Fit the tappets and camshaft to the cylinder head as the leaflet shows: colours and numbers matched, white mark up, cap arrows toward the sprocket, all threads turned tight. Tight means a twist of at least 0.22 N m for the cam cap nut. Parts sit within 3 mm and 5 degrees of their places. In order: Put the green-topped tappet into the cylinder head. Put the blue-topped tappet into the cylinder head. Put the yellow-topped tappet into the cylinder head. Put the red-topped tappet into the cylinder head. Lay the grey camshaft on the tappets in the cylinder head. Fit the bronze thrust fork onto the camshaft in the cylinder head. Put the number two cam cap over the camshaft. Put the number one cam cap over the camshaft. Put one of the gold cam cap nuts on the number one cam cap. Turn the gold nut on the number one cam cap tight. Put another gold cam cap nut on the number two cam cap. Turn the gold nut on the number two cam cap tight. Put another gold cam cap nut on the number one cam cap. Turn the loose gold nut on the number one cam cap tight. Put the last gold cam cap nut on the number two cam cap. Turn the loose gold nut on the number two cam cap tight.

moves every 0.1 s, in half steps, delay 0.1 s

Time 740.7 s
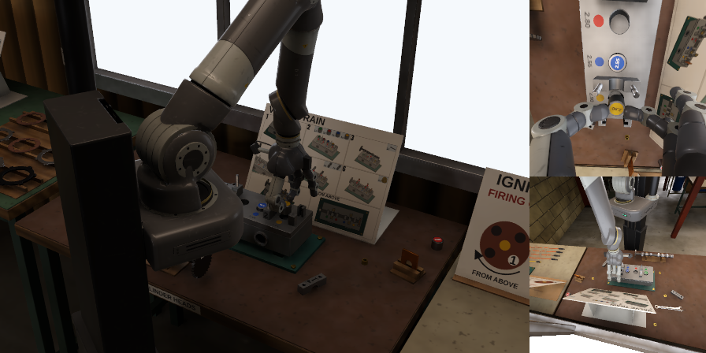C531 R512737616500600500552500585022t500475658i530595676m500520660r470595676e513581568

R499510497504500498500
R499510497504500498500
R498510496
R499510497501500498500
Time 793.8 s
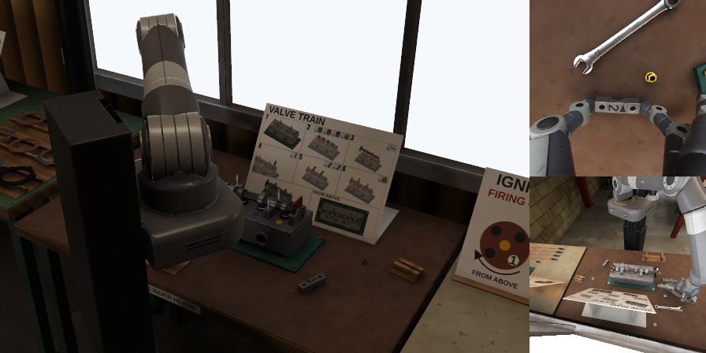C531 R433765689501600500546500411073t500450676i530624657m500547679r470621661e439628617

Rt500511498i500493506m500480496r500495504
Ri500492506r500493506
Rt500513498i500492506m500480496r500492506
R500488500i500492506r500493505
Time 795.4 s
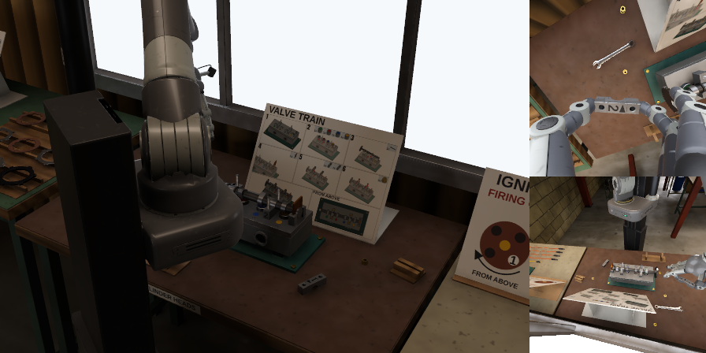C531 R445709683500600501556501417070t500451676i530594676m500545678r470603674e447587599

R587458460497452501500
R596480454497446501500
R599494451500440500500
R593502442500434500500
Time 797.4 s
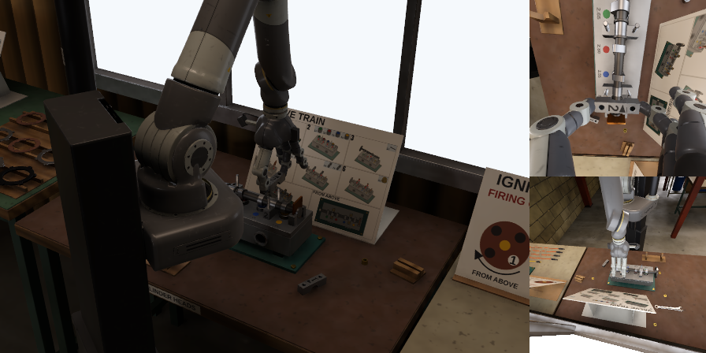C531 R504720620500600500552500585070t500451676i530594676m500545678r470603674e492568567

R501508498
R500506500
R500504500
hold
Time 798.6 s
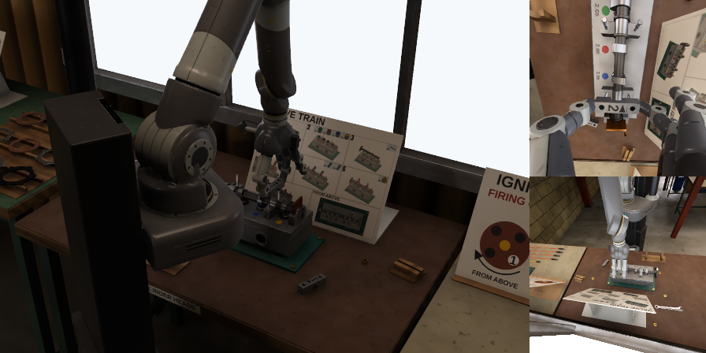C531 R504725620499600501552500586070t500451676i530594676m500545678r470603674e494570570

R500512500
R501510498
R500510500
R500510500
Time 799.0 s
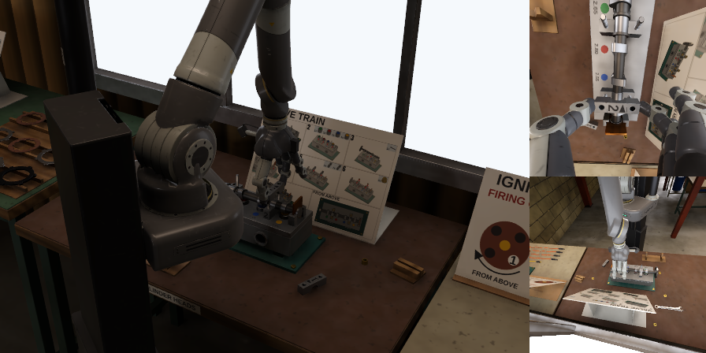C531 R504727620499600501552499585070t500451676i530594676m500545678r470603674e495572572

R500510500
R501510498
R500510500
R500510500
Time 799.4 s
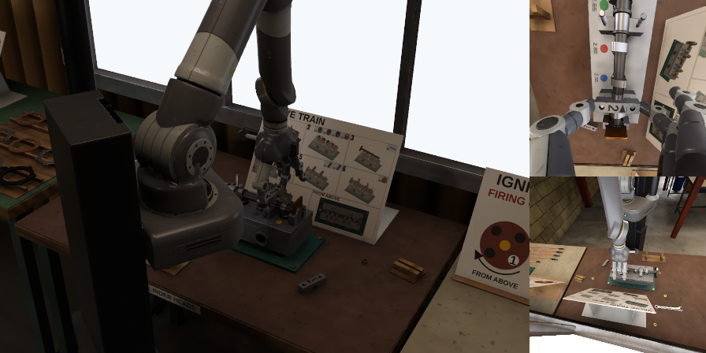C531 R504730620499600501552499586070t500451676i530594676m500545678r470603674e496573574

R500510500
R500510500
R500510500
R501510498
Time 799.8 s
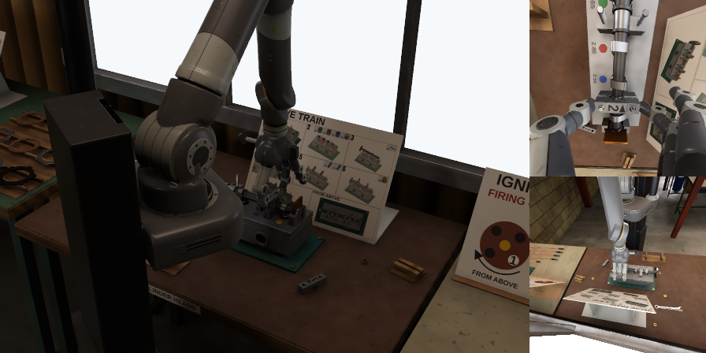C531 R504732620499600501552500586070t500451676i530594676m500545678r470603674e496575575

R501510498
R498508499
hold
hold
R500502500t500508499m500487498r500503498
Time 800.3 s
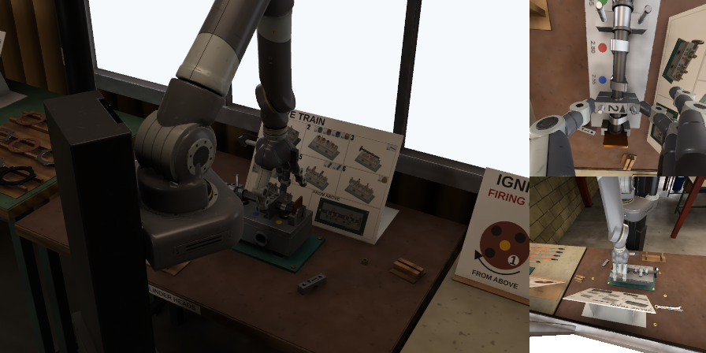C531 R504733620499600501552500586071t500451676i530594676m500545678r470601674e496576576

R500500500t500502500m500497500r500501499
Rt500499500m500501500r500501500
R498496499t500498500m500502500
R500480500t500497500m500503500
R504464498t500495500i500504498m500506500r500504497
R525460485502502501500t500490500i500516491m500510500r500513492
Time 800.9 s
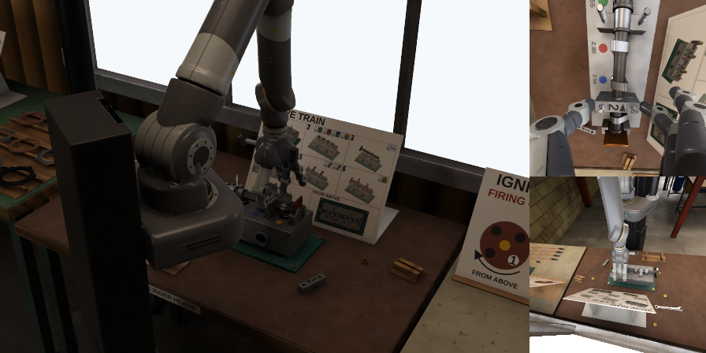C531 R504731620499600501552499586076t500448676i530594676m500548678r470603674e495573573

R548466472499506502500t500493500i500517491m500508500r500517488
R572480462499510502500i500516490
R583496453499512502500t500499500i500514490m500501500r500511491
R579512440500514500500i500513490
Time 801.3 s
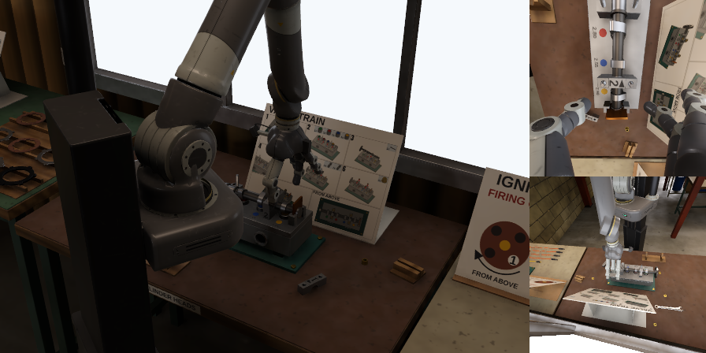C531 R518725612499600501557500582092t500441676i530614665m500556678r470620661e501570564

R566524431498518499500r500504496
R538540422498520499500i500505496r500505496
R509554419498520499500i500502498
R492562419498520499500
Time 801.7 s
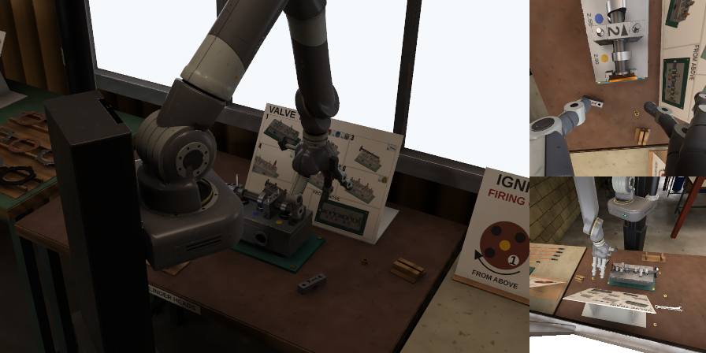C531 R527732597499600501567500574092t500441676i530623658m500556678r470622659e508573561

R485562422498520499500i500501499r500501499
R491556428500518500500
R501546435500516500500
R511534445498512499500
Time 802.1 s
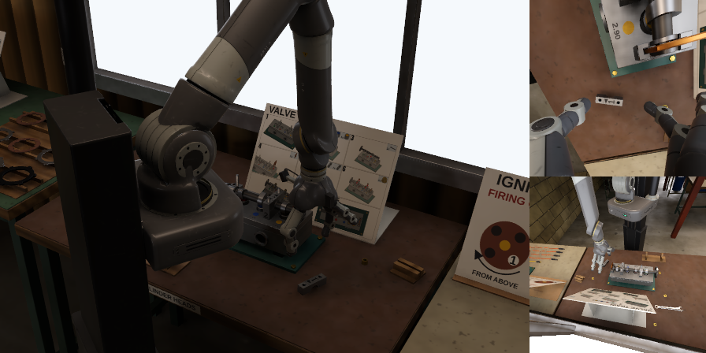C531 R525745581499600501577501564092t500441676i530625657m500556678r470625657e514580564

R515526457498510499500
R509526477
R503526492
R500522500
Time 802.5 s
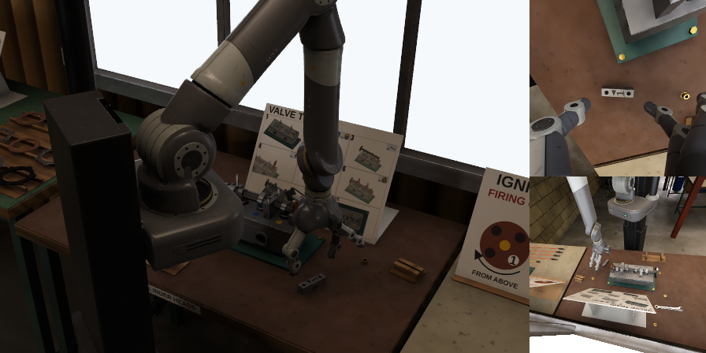C531 R527751573499600500581501559092t500441676i530625657m500556678r470625657e519584565

R499516502
R500510500
R500506500
R500504500
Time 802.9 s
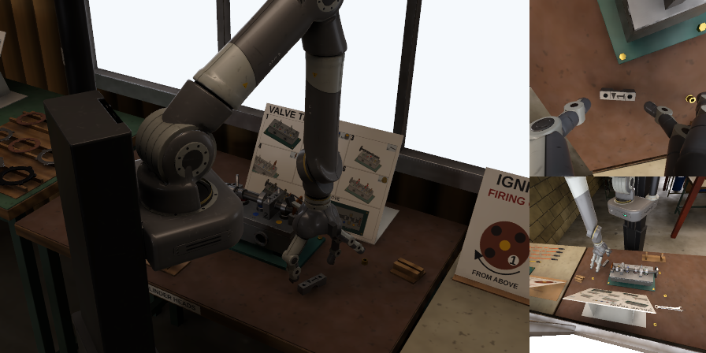C531 R528754573499600500581501559092t500441676i530625657m500556678r470625657e520587567

R500504500
hold
hold
hold
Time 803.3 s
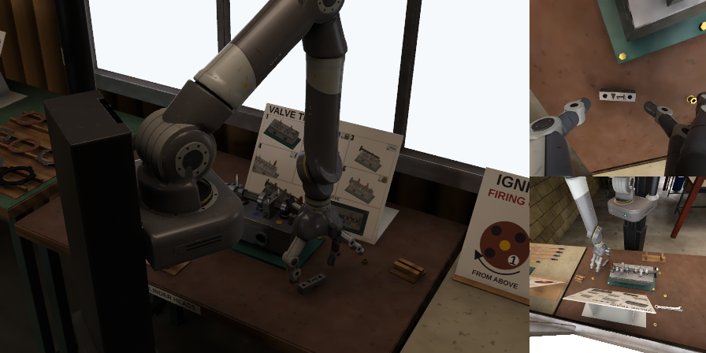C531 R528755574499600500581501559092t500441676i530625657m500556678r470625657e520587567

R499512502501500498500
R498528503
R498536503
R499538502
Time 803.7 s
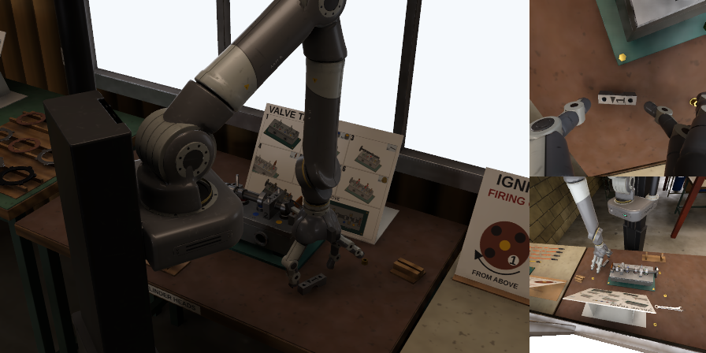C531 R527760574500600500581500559092t500441676i530625657m500556678r470625657e522592571

R500530500
R500520500
R500510500
hold
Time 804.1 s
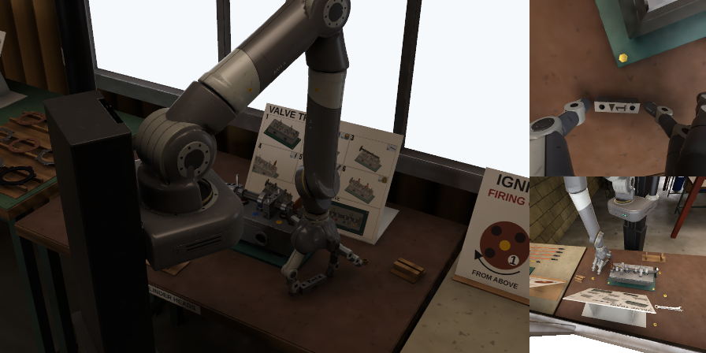C531 R527765574500600500581500559092t500441676i530625657m500556678r470625657e524597574

hold
Rt500504500m500496500
Rt500511500m500488500
Rt500511500
Rt500511500m500488500
Rt500511500m500488500
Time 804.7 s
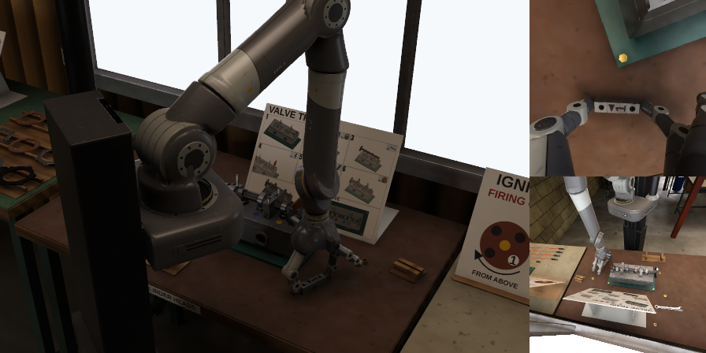C531 R527765574500600500581500559073t500450676i530625657m500546678r470625657e524597574

Rt500502500i500499501m500495500
Rt500506499i500495505m500489498r500495504
Rt500510498i500493506m500481496r500493506
Rt500511498i500493506r500493506
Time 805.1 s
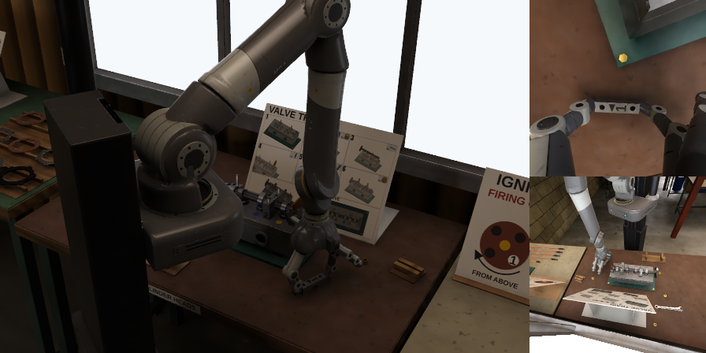C531 R527765574500600500581500559071t500451676i530620661m500545678r470620661e524597574

Rt500513498i500492506m500480496r500492506
R500496500i500492506r500492506
R500480500i500492506r500492506
R500460500i500492505r500492505
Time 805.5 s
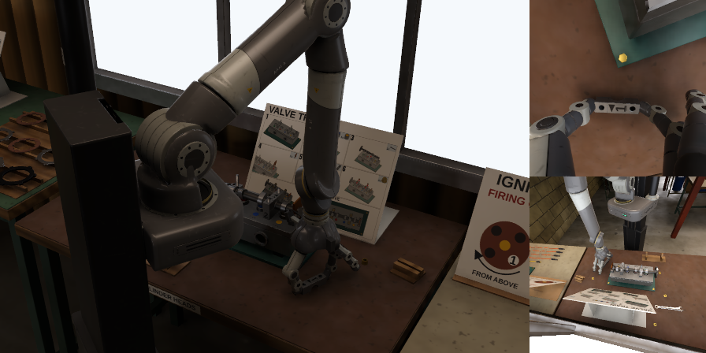C531 R527762574500600500581500559070t500451676i530611668m500545678r470611668e523595573

R499436502i500492505r500492505
R496416507i500493504r500493504
R494404515i500493504r500493504
R491404523500498500500
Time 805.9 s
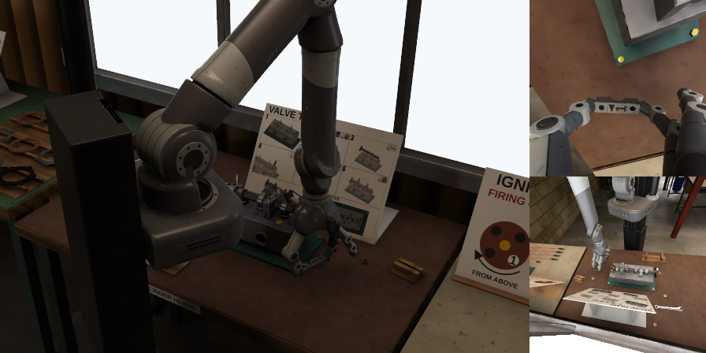C531 R526743577500600501581499559070t500451676i530602673m500545678r470602673e514579564

R491416528500488500500i500495502r500495502
R490434532499476502500
R491448535499468502500i500497501r500497501
R491456535500462500500i500496501r500496501
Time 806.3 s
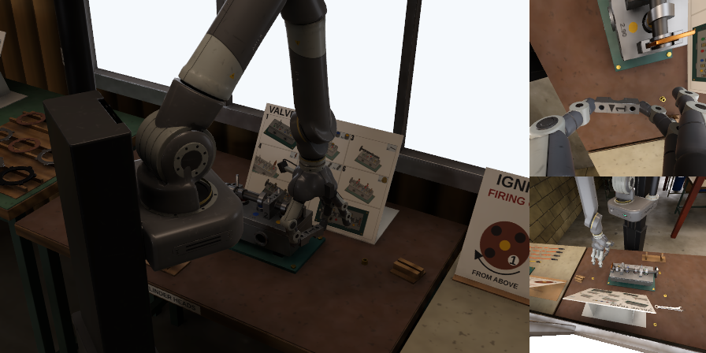C531 R524729584501600501567499574070t500451676i530597675m500545678r470597675e504568555

R490462537500456500500
R487466540499452502500e494490481
R487470544499448502500e498494484
R487472547500444500500e500496490
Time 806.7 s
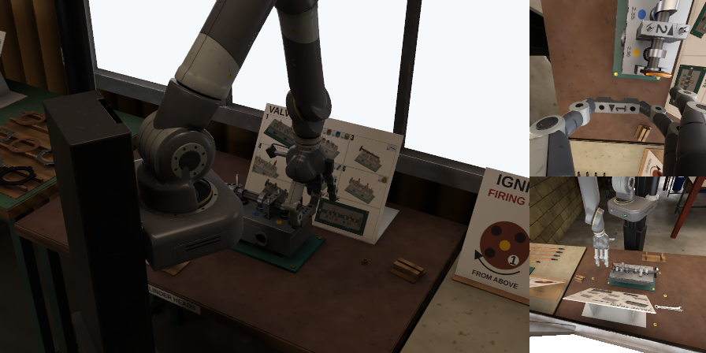C531 R521722593500600500535500594070t500451676i530594676m500545678r470594676e502565551

R485474548500440500500
R483478546500434500500
R483480546500430500500
R480480547500426500500
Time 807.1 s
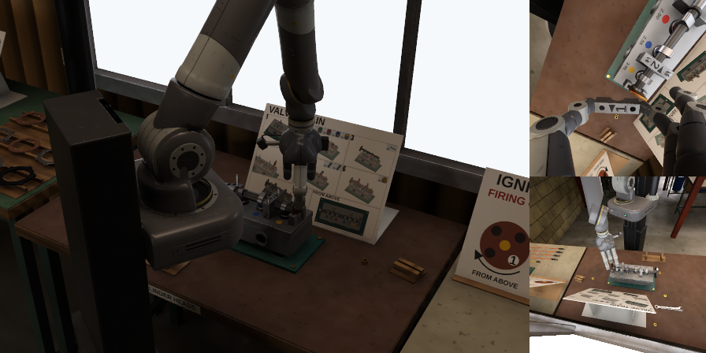C531 R518717602501600500490500600070t500451676i530594676m500545678r470594676e502565551

R476480546500420500500
R472482544500416500500
R469484542499416502500
R467484541500414500500
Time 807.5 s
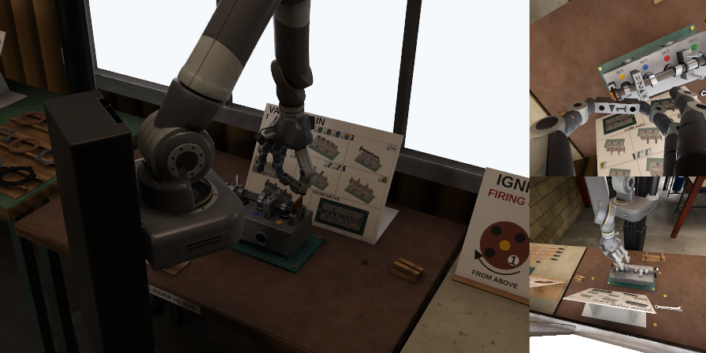C531 R511713613500600500427501568070t500451676i530594676m500545678r470594676e504567551

R462488537500414500500
R459490532500416500500
R455492527500418500500
R452496525500420500500
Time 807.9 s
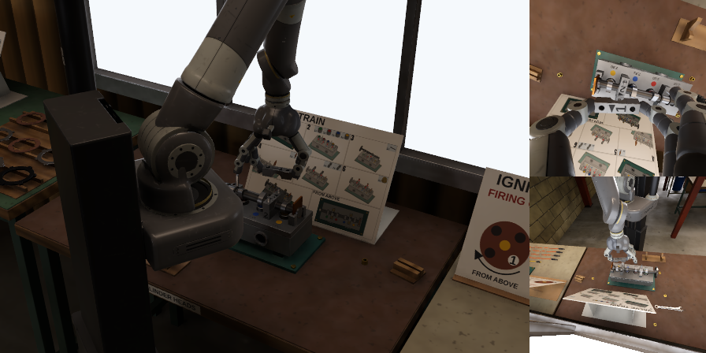C531 R503711619501600500402501518070t500451676i530594676m500545678r470594676e506568553

R449498521500426500500
R448500520500430500500
R448502520499434502500
R449504521499440502500
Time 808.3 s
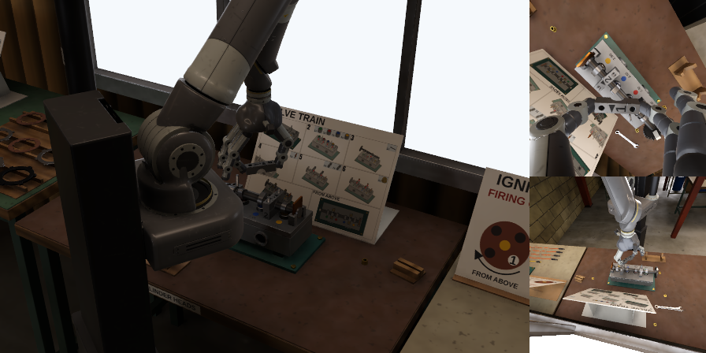C531 R491711625501600500409501458070t500451676i530594676m500545678r470594676e508571557

R453506523500446500500
R453508526502450501500
R455510530502454501500
R459514532500456500500
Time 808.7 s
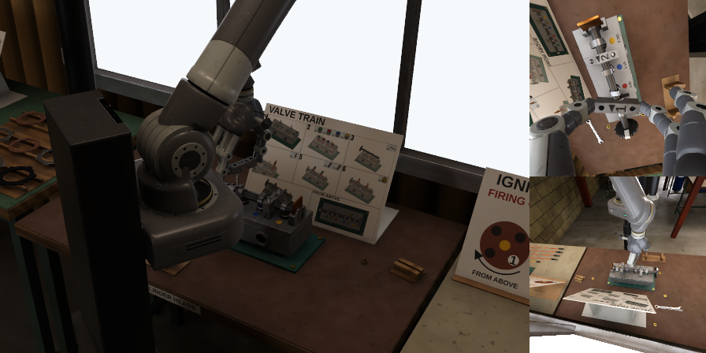C531 R481713631501600500431501427070t500451676i530594676m500545678r470594676e509575564

R463516533500460500500
R469516532500464500500
R483520518500478500500
R494524505
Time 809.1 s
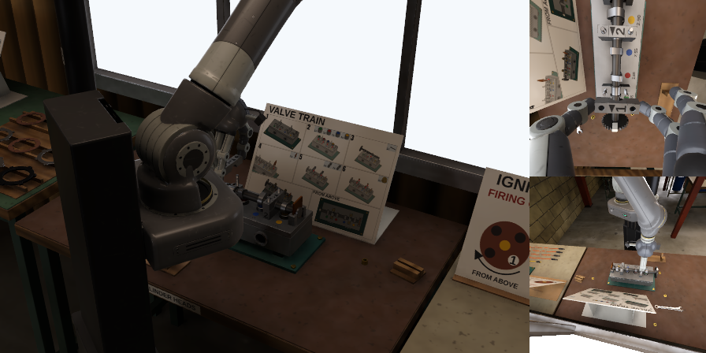C531 R475718636501600500449500414070t500451676i530594676m500545678r470594676e509581572

R500520500
R501516498
R501512498e508510503
R500506500
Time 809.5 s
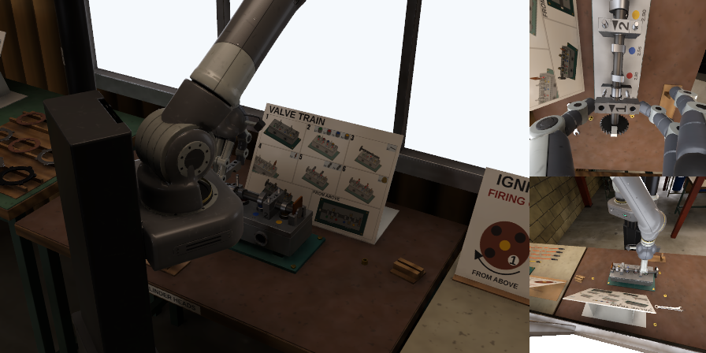C531 R475721636500600500448500414070t500451676i530594676m500545678r470594676e510583574

R501502498
R501502498
hold
hold
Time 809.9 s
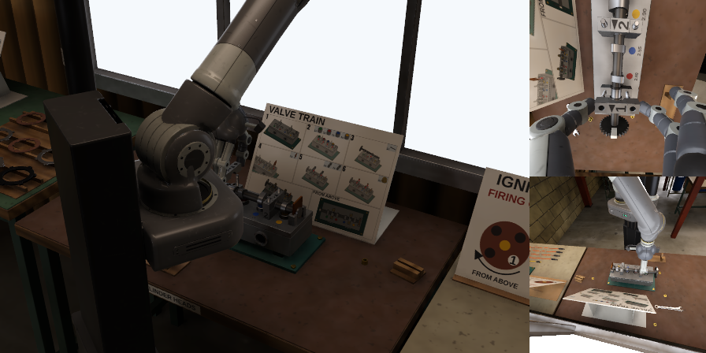C531 R475722636501600500448500414070t500451676i530594676m500545678r470594676e510584574

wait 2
R500504500
R503508502499498502500
R503510502498498503500
R503510502498500503500
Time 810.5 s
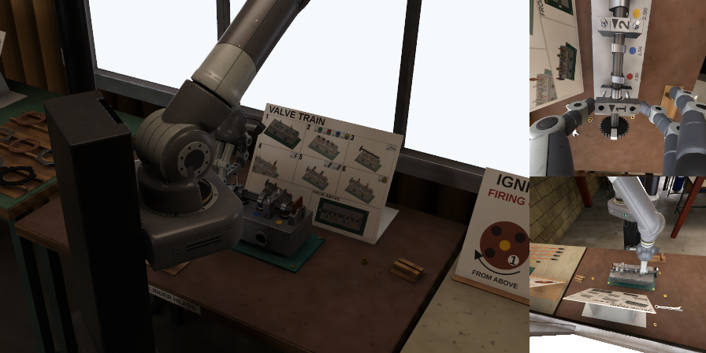C531 R476723636500600499449499414070t500451676i530594676m500545678r470594676e511585575

R502510501499500502500
R500510500
R500510500
R500512500
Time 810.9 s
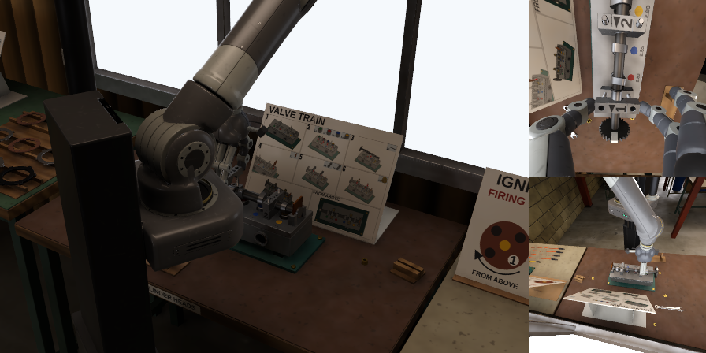C531 R476725636499600499449498414070t500451676i530594676m500545678r470594676e512587577

R500512500
R500510500
R500510500
R498510499
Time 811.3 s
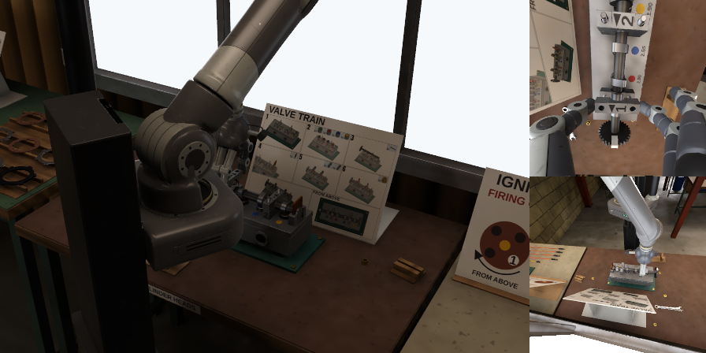C531 R476728636499600499449498414070t500451676i530594676m500545678r470594676e513589578

R498510499
R500510500
R500512500
R500512500
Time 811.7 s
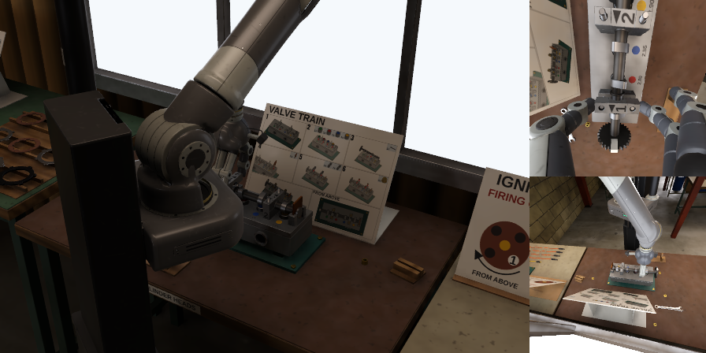C531 R476730636499600499449498414070t500451676i530594676m500545678r470594676e513590579

R500510500
R500510500
R500510500
R500510500
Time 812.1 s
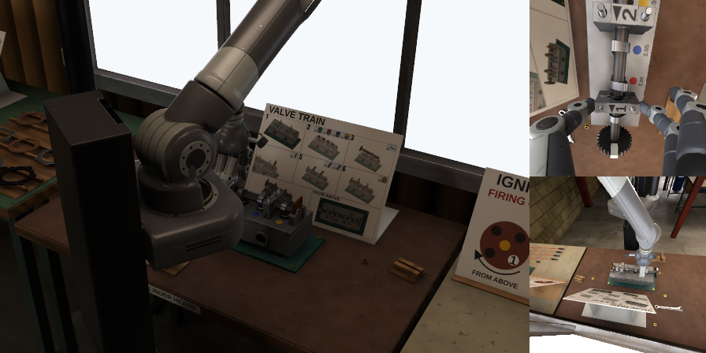C531 R476733636499600499449498414070t500451676i530594676m500545678r470594676e513591581

hold
hold
Rt500511499i500501500m500481497r500501500
Rt500502503i500507497m500493502r500507497
Rt500482506i500514493m500509504r500514493
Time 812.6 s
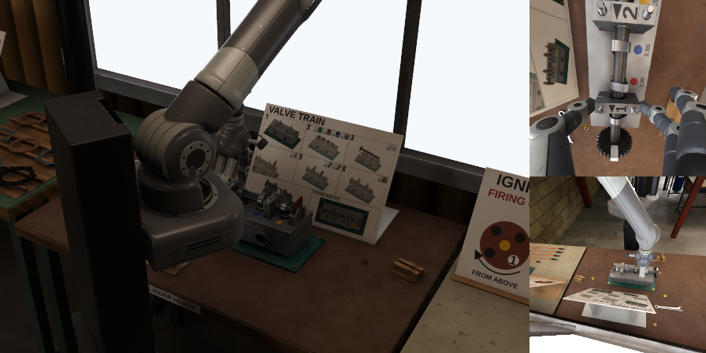C531 R476733636499600499449498414071t500451676i530596675m500545678r470596675e513592581

Rt500464502i500521488m500530503r500521488
Rt500463499i500518489m500538500r500518489
Rt500474496i500515489m500535496r500515489
Ri500510492m500519496r500511491
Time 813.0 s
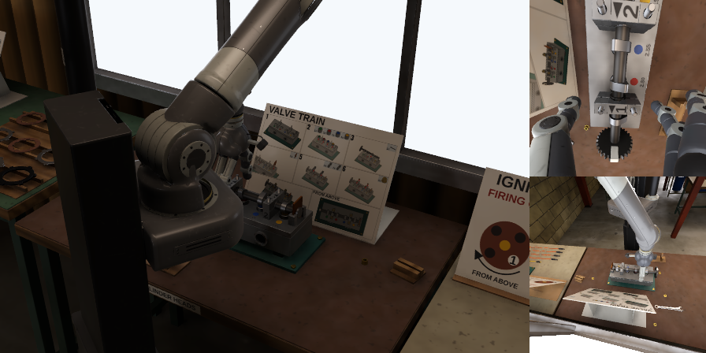C531 R476734636499600499449498414148t500413678i530619661m500585680r470619661e513592581

Rt500493497i500507494m500509497r500507494
Rt500494498
R500494500t500502499m500495500
R500476500t500510499m500488500
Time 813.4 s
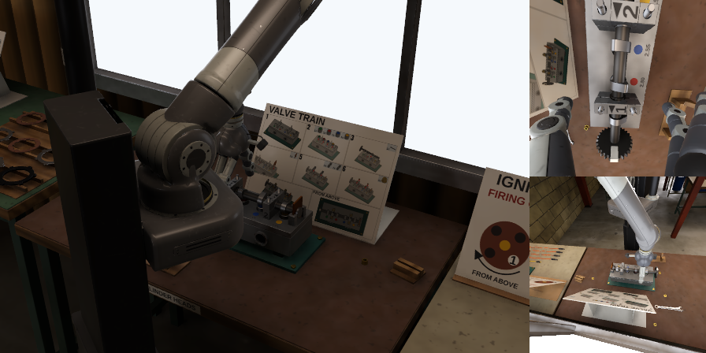C531 R476733637499600499449498414152t500411677i530625657m500586679r470624657e513592581

R497454501m500488500
R491430503t500510499m500490499
R476424510t500508499m500489499
R445446528t500507500m500489500
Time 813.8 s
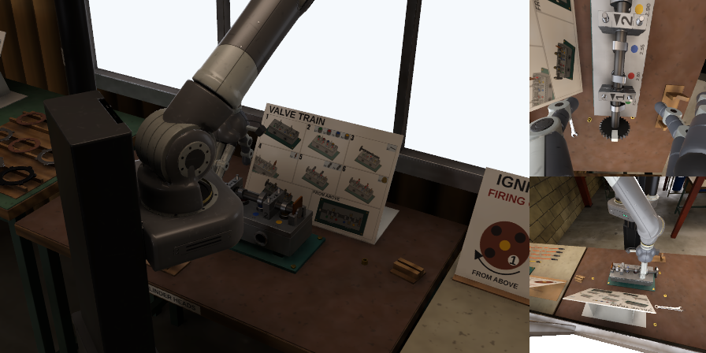C531 R474720638499600499449499414127t500423676i530625657m500573678r470624657e510584575

R419476544498498499500t500507500m500488500
R409500556498496499500t500507500m500487500
R414518562500496500500t500508500m500488500
R431538566503496499500t500508500m500488500e467556574
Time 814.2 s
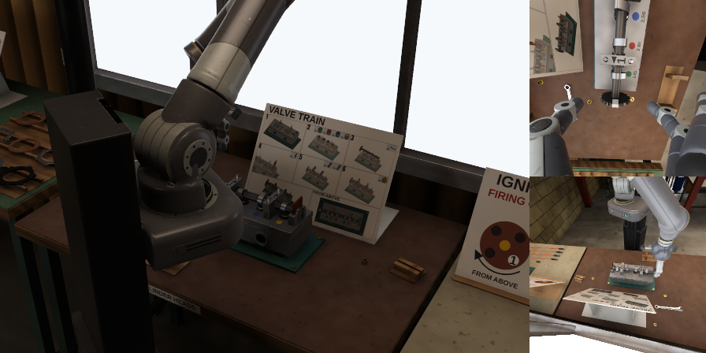C531 R453720651499600498451498413101t500432676i530625657m500556678r470624657e501588587

R450556570503496499500t500508500m500488498
R469570573503496499500t500509500m500488494
R483578575503496499500t500510499m500488488
R495582572t500510500m500487485
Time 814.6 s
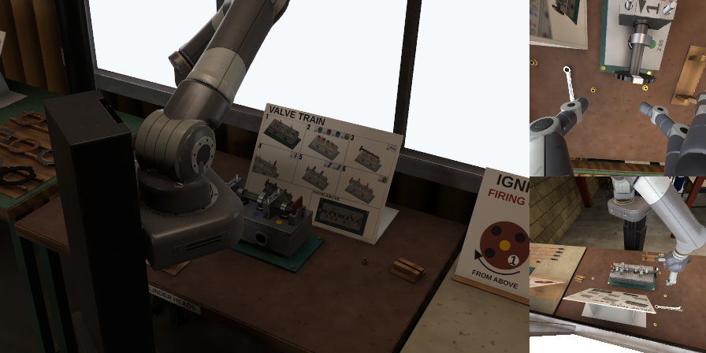C531 R447733665500600498453498412079t500440676i530625657m500542672r470624657e494605603

R503580567503498499500t500510500m500489488
R509574562t500510499m500489494
R513566552t500512492m500491498
R520554538t500512487m500494499
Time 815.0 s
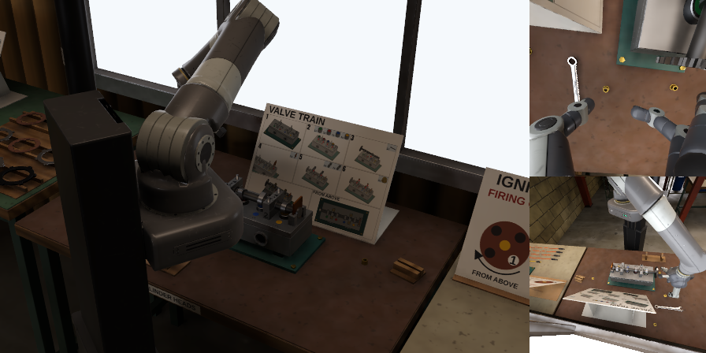C531 R448750679500600498454498411052t500452674i530625657m500528660r470624657e489622612

R522542525t500512484m500496500
R514532512t500511488
R505526503503498499500t500509493
R502520501t500507498m500499500
